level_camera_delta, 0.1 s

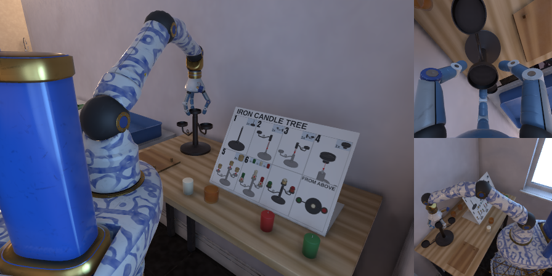R -52 317 1130, 0 100 0, -98 0 21, 66, tips 0 -41 147, 35 21 146, -35 21 146. Base. Camera 511, 0 37 93, 100 -1 0

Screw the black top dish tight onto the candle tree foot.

R500500500501442500499t500501500i500500500m501499500
